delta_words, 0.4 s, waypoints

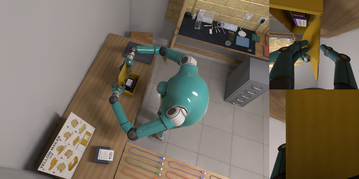R -41 1340 870, -30 46 -83, 95 4 -32, 32, tips 0 -25 145, 12 24 146, -12 24 147. L -79 1347 764, 16 47 87, -98 -1 18, 32, tips 0 26 145, 12 -24 147, -12 -23 147. Base. Camera 1510, 3 88 47, 100 -4 0

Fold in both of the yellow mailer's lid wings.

R right 0 tipaway 0 close 2t500502500i500500500m500501500 L right 1 away 27 cw 3 open 1i500500500m500498500 B500500500
